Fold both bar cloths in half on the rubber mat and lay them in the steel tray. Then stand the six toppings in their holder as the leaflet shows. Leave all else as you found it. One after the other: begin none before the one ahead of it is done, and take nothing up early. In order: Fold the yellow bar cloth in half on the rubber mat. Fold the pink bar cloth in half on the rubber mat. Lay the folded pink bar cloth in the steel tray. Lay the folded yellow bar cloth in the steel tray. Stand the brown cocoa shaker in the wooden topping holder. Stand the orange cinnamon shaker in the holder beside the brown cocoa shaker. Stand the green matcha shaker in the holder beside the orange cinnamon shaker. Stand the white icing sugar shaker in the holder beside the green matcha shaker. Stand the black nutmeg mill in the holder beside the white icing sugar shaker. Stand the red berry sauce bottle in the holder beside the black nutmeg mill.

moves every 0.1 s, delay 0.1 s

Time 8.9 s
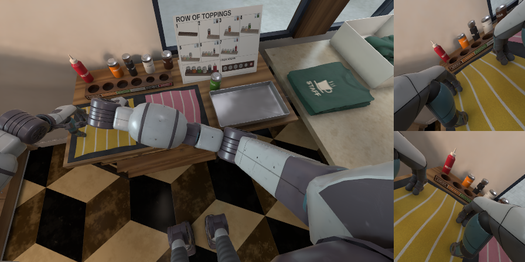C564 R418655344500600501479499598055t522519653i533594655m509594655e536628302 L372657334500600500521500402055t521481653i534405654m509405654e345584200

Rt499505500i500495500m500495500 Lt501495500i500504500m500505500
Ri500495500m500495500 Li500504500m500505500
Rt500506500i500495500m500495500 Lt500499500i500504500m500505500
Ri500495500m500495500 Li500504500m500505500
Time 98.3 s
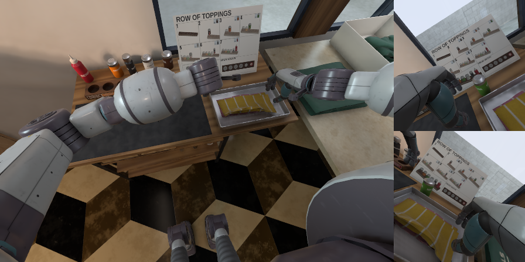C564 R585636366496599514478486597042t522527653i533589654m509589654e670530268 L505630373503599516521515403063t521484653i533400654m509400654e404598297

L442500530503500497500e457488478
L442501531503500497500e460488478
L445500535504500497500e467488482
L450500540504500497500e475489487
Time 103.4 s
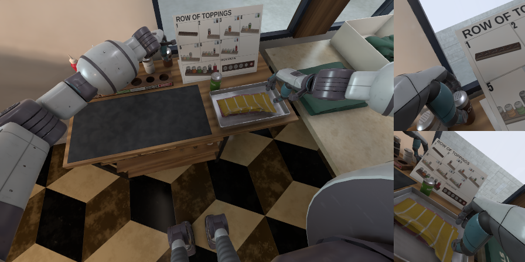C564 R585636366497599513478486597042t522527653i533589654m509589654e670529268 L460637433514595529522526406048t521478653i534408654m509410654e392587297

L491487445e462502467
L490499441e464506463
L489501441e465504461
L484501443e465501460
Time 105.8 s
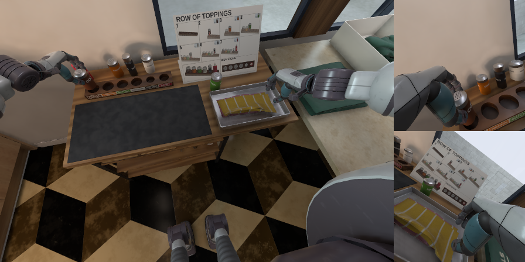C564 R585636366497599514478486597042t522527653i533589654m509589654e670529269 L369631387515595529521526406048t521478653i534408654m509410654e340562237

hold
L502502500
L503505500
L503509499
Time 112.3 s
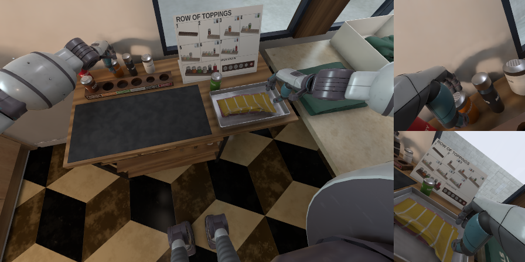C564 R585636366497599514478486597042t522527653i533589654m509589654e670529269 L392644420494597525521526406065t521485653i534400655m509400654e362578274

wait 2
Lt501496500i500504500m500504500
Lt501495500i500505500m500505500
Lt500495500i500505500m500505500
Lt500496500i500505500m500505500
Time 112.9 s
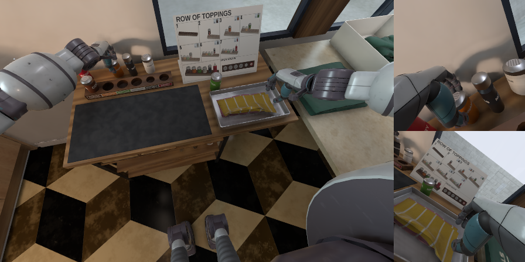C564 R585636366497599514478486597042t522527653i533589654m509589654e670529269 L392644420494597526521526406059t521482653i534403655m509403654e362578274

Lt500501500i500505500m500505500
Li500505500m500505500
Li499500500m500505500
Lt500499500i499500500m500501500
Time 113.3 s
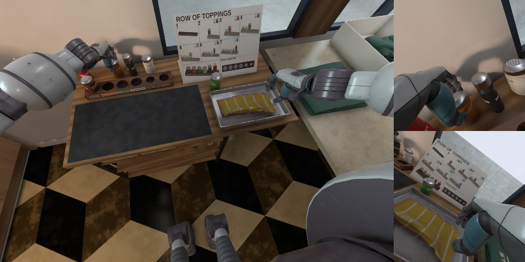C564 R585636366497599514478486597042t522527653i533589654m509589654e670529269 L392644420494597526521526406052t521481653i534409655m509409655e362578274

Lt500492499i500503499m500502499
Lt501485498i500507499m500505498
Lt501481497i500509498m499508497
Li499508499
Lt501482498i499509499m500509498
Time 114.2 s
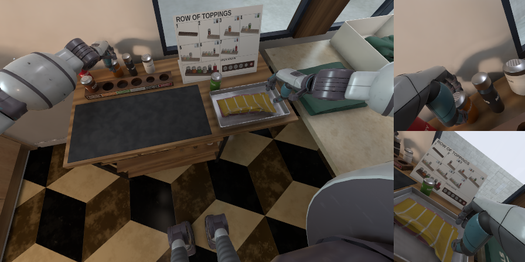C564 R585636366497599514478486597042t522527653i533589654m509589654e670529269 L392644420494597526521526406048t521478653i534410655m509410654e362578274

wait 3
L500495500e498494501
L500487499
L499476494
L498470483
L495472471
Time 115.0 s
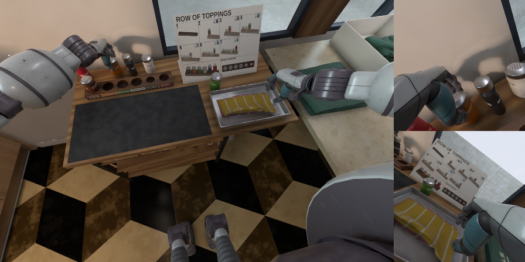C564 R585636366497599514478486597042t522527653i533589654m509589654e670530268 L392639419494596526521526406048t521479654i534411655m509411654e360575273

L493482460e475488468
L492494455e476490463
L492500455e478492463
L493500461
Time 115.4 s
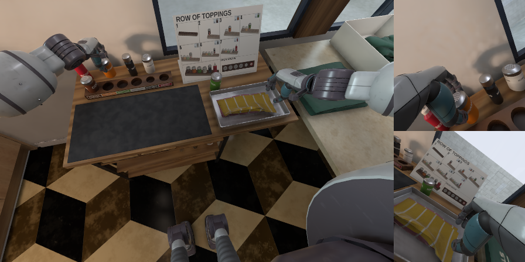C564 R585636366496599514478486597042t522527653i533589654m509589654e670529269 L389631405494596526521527406048t521479654i534411655m509411654e351571261

L495501469t502481497
L497499481
hold
hold
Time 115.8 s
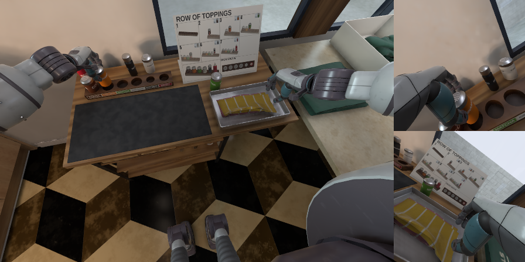C564 R585636366497599514478486597042t522527653i533589654m509589654e670529269 L387631392494596526521527406048t521479654i534411655m509411654e346568250

hold
L500500500
hold
hold
L501502499
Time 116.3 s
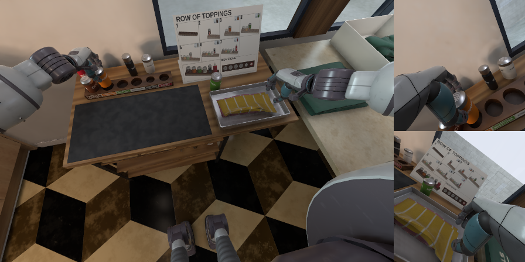C564 R585636366497599514478486597042t522527653i533589654m509589654e670529269 L387631391494597526521526406048t521479654i534411655m509411654e345568249

L501505498
L501510498
L500513499
L500516500
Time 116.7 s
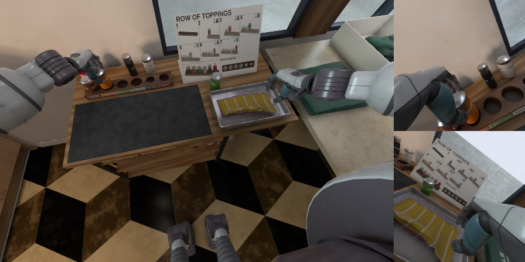C564 R585636366497599514478486597042t522527653i533589654m509589654e670529269 L387634391494597525521526406048t521479654i534411655m509411654e346569249

L500516501
L501515500
L501513500
L500507500
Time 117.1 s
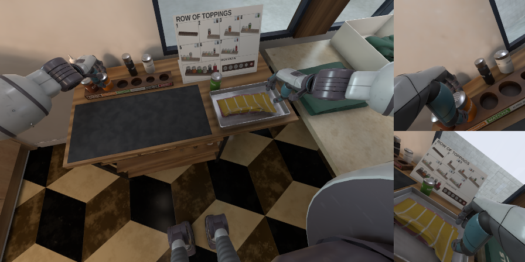C564 R585636366497599514478486597042t522527653i533589654m509589654e670529269 L388641391494597525522526406048t521479654i534411655m509411654e347573249

hold
hold
hold
R497489502t500498500i500502500m500501500 Lt502486498i499507499m500506499
R494480503t500495500i500505500m500505500 Lt501495500i500502500m500502500
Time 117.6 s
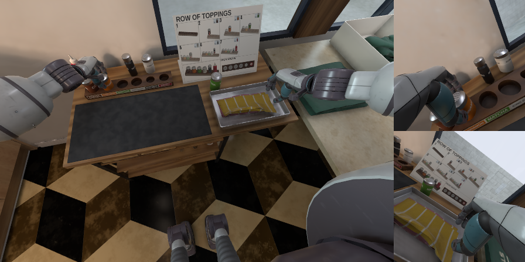C564 R585636366497599514478486597042t522527653i533589654m509589654e670529269 L387641391494597525522526406048t521479653i534410655m509411654e347573249

R489480505t500492500i500508500m500508500 Lt500501500i500499500m500500499
R488490506t500491500i500509500m500509500e504536489 Lm500500499
R488497507e505570477 Lt500501500m500499500
R488498507500500500500 Lt500501500i500499500
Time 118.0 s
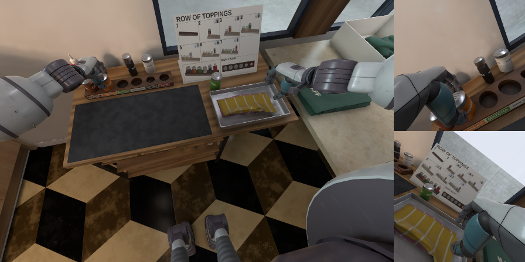C564 R582630368497599513478486597057t521519653i533597654m509597654e671531268 L388642391494597525522526406051t521480654i534409655m509409654e348573249

R487499506e495564487 Lt500503500i500497500m500497500
R484495508500500500500t500499500e491551496 Lt500506500i500492500m500492500
R483497508e488548501 Lt500504500m500491500
R478499511 Lt500501500m500495500
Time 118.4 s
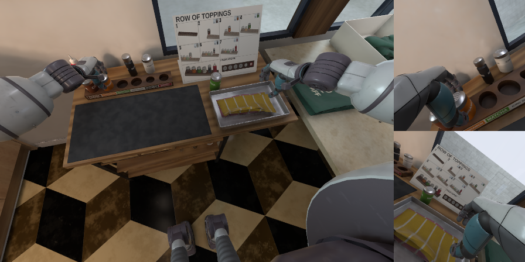C564 R576629371497599513478487597063t521516653i533600654m509600654e669557263 L387642391494596526521526406058t521484654i534405655m509405654e347574250

R472500514499500500500 Lt500498500i500499500
R468500516
R462500519
R453501522499501499500
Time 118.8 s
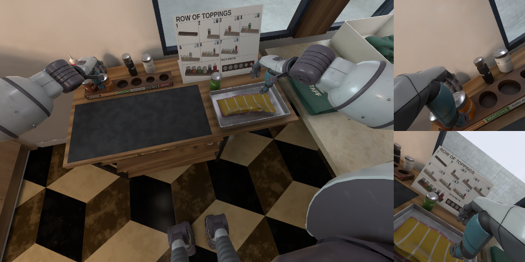C564 R567628375497599512478488597064t521516653i533600654m509600654e661577268 L387641391494597526521526406063t521484654i534401655m509400654e347573249

R445501526 L500494500e498494501
R441500528499500500500 L500483500e497490501
R443500528499500500500 L499467499e494483499
R446500526 L498453496499500500500e491478496
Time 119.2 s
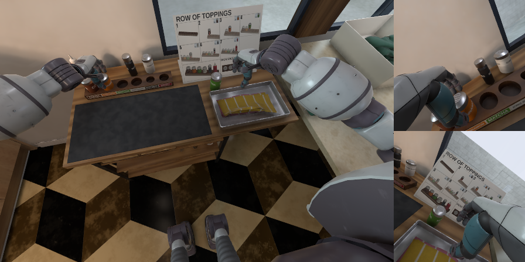C564 R545628386497599510478490597064t521516653i533600654m509600654e642598283 L388639391494596526521526406063t521484654i534401655m509400654e347572249

R453500522500500499500 L492447487498500499500e487472488
R463500516e459520522 L483451473496500499500e483469475
R477499510500500500500e471515512 L473463459495500499500e480468462
R489501504 L467480449493500498500
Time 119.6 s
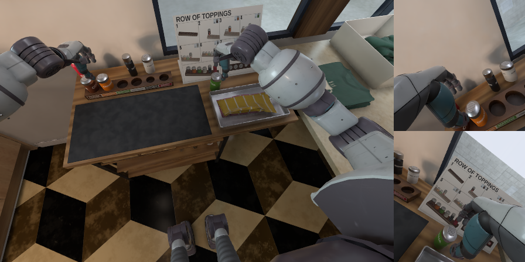C564 R526628395498600509478491597064t521516653i533600654m509600654e622608297 L384620386494597523522524405063t521483654i534401655m509400654e342562244

L465492444493500498500
L464498443493500498500
L464500444492500498500
L463501444492500498500
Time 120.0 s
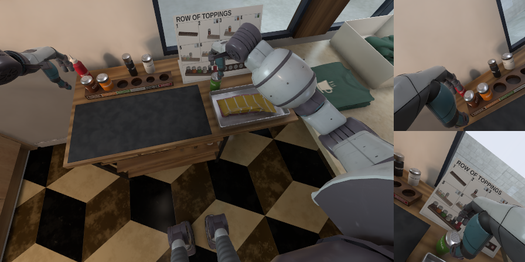C564 R523628396498600508478491597064t521516653i533600654m509600654e618610298 L371614365496599515522516404063t521483654i534401655m509400654e335551224

L464501445492500498500
L465501446493500498500
L470500453493500498500
L476501463494500498500
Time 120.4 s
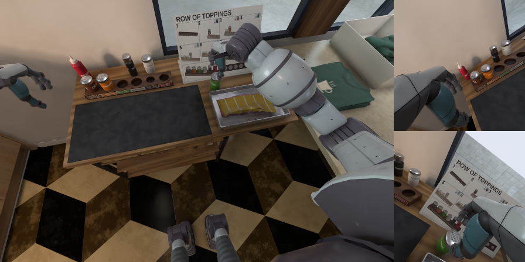C564 R523628396498600509478491597064t521516653i533600654m509600654e618610298 L357614342498600506522506403063t521483654i534401655m509400654e333540204

L485501478
L493501490
hold
hold
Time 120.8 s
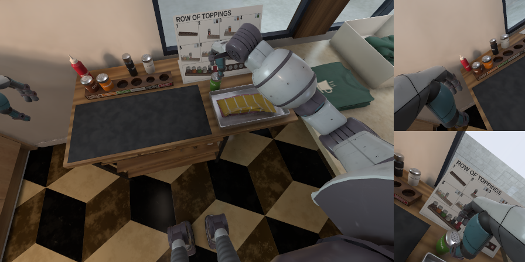C564 R523628396498600509478491597064t521516653i533600654m509600654e618610298 L350615331500600501522501403063t521483654i534401655m509400654e333535195

hold
L499500500
hold
hold
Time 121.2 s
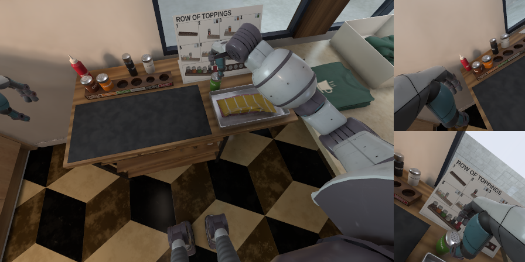C564 R523628396498600509478491597064t521516653i533600654m509600654e618610298 L350615331500600500522500403063t521483654i534401655m509400654e333535195

hold
R501507500
R501516500
R501524500
R500526501
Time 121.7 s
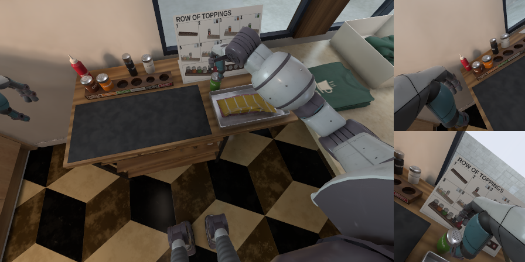C564 R523631396498600508478491597064t521516653i533600654m509600654e618611297 L350615331500600500522500403063t521483654i534401655m509400654e333535195

R500524500
R500519499
R500510500
R500504500
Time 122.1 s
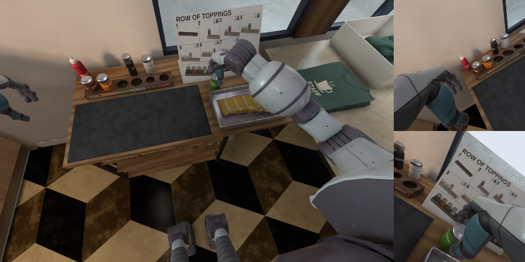C564 R523641396498600509478491597064t521516653i533600654m509600654e618614294 L350615331500600500522500403063t521483654i534401655m509400654e333535195

R500501500
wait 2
Rt500504500i500497500m500497500
Rt500505500i500495500m500495500
Rt500505500m500495500
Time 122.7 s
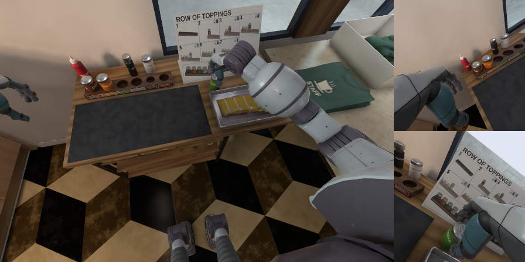C564 R523642396498600509478491597063t521516653i533599654m509599654e618614294 L350615331500600500522500403063t521483654i534401655m509400654e333535195

Rt500504500i500495500m500495500
Rt500504500i500495500m500495500
Rt500499500m500495500
Ri500496500m500495500
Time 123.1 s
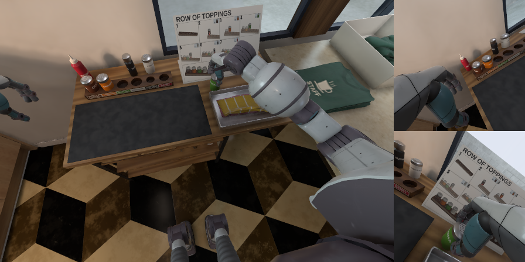C564 R523642396498600509478491597051t521522653i533593654m509593654e618614293 L350615331500600500522500403063t521483654i534401655m509400654e333535195

Ri500496500m500501500
Ri500496500
Rt500502500i500501500m500499500
Rt500509499i500498500m500495499
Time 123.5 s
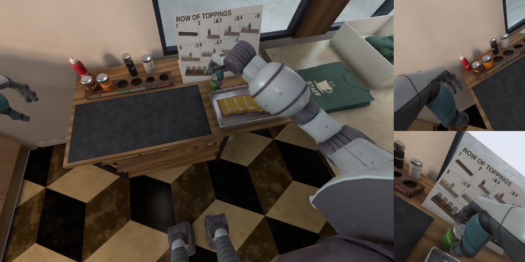C564 R523642396498600509478491597051t521519653i533589655m509592654e618614294 L350615331500600500522500403063t521483654i534401655m509400654e333535195

Rt501516498i500495499m500492498
Rt501519497i499491499m499491498
Ri499491498
Rt501518497i499490498m500490498
hold
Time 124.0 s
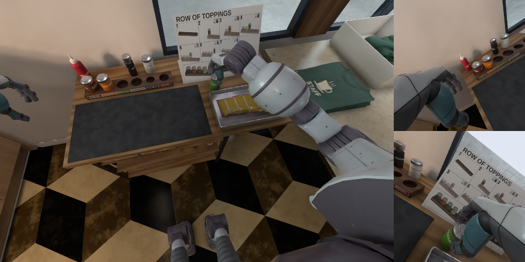C564 R523642396498600509478491597046t521522653i533588655m509589654e618614293 L350615331500600500522500403063t521483654i534401655m509400654e333535195

hold
hold
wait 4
R499494500
R498483500
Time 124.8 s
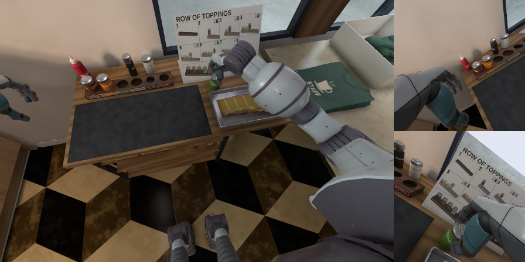C564 R523642396498600509478491597046t521522653i534588654m509589655e618614294 L350615331500600500522500403063t521483654i534401655m509400654e333535195

R489472501500499500500
R473468500e482496522
R457474500500498500500e469501526
R447487500500498500500e460506524
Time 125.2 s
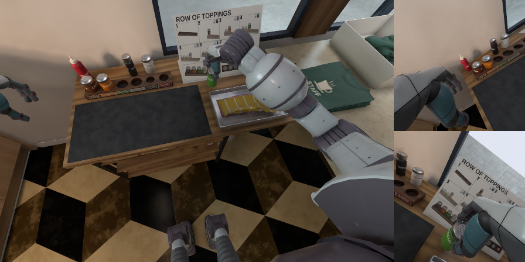C564 R516631396498600509477491597046t521522653i534588654m509589655e614613298 L350614331500600500522500403063t521483654i534401655m509400654e333535195

R443497501500498500500e455509521
R441500500500498500500e453508520
R442500499500497500500t502519497
R442499499500497500500
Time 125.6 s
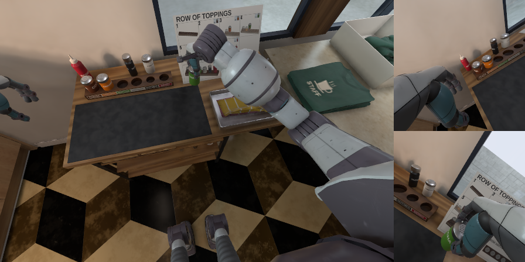C564 R493629396498600508474492596046t521522653i534588654m509589655e597616307 L350615331500600500522500403063t521483654i534401655m509400654e333535195

R442499499500497500500
R442499500
R442500500501498500500e454499513
R442500500501497501500e455497512
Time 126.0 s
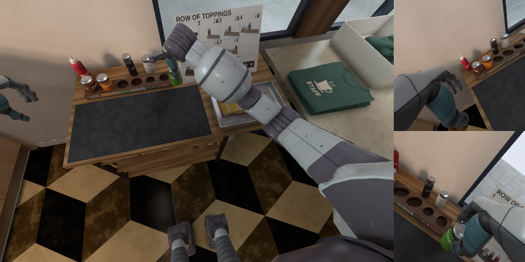C564 R470629396498600508471492595046t522522653i534588654m509589655e577617314 L350615331500600500522500403063t521483654i534401655m509400654e333535195

R442499499e454495511
R442499499500497501500
R442499499
R443500500500497500500
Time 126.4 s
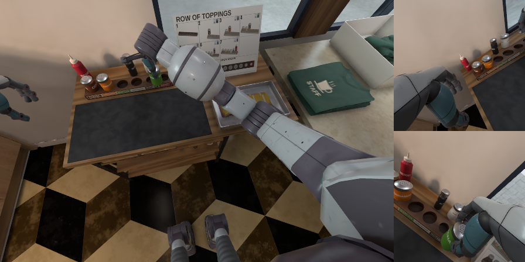C564 R446629396497600508467492594046t522522653i534588654m509589655e558616318 L350615331500600500522500403063t521483654i534401655m509400654e333535195

R442500499
R442499500501497500500e453487505
R443500499e455485504
R445499500501498501500e457482504
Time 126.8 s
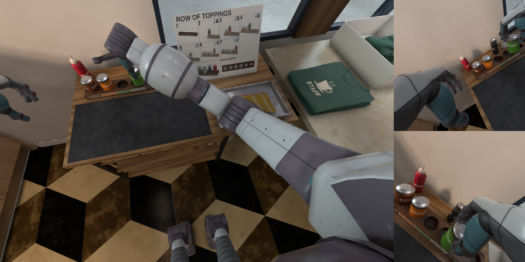C564 R423629396498600508464492593046t522522653i534588654m509589655e537611320 L350615331500600500522500403063t521483654i534401655m509400654e333535195

R451499499501498501500e466478508
R461499500501498501500e478475513
R476500501e489481512
R490499501e496491506
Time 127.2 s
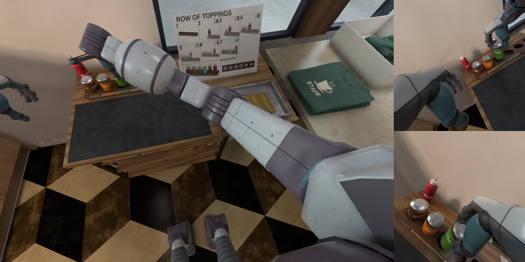C564 R404629395498600508462491592046t522522653i534588654m509588655e523602324 L350615331500600500522500403063t521483654i534401655m509400654e334535195

hold
hold
hold
hold
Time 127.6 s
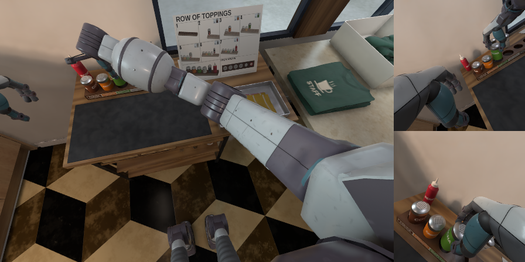C564 R403629395497600508462491592046t522522653i534588654m509588655e521600325 L350614331500600500522500403063t521483654i534401655m509400654e333535195

hold
R502502501e504498502
R504505501e507496505
R503508501e508495506
R501511500e505497504
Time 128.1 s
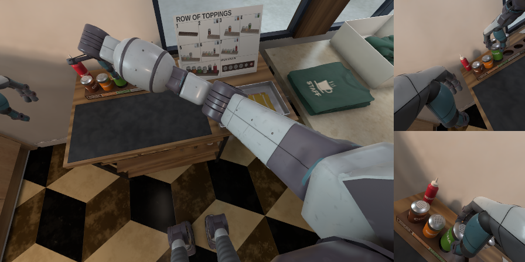C564 R404630396497600508462491592046t522522653i534588654m509588655e523599326 L350615331500600500522500403063t521483654i534401655m509400654e334535195

R500511500e503499502
R500509501
R500505500
hold
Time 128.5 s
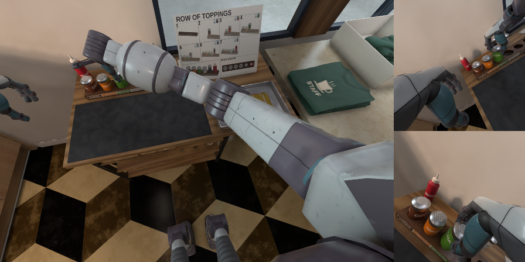C564 R404635396497600508462491592046t522522653i534588654m509588655e524599327 L350615331500600500522500403063t521483654i534401655m509400654e334535195

hold
hold
R500505500
R500509500
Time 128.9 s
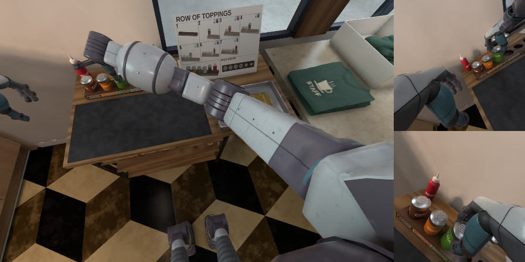C564 R404635396497600508462491592046t522522653i534588654m509588655e524599327 L350615331500600500522500403063t521483654i534401655m509400654e333535195

R500512500
R500510500
R501507499
hold
